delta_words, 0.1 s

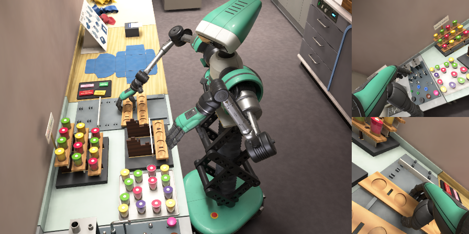R -313 1272 1643, 1 100 -6, -99 0 -14, 55, tips 16 11 124, 21 82 125, 4 81 125, -13 80 122, -28 90 109. L 15 832 902, 0 100 0, 97 0 23, 96, tips 15 12 123, 21 -106 124, 4 -106 125, -13 -107 122, -28 -104 102. Base. Camera 1297, -1 63 78, 100 2 0

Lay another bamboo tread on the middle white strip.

R up 16 close 15t500517498i500490499m500495499r500497500l500498501 L right 0 B500500500
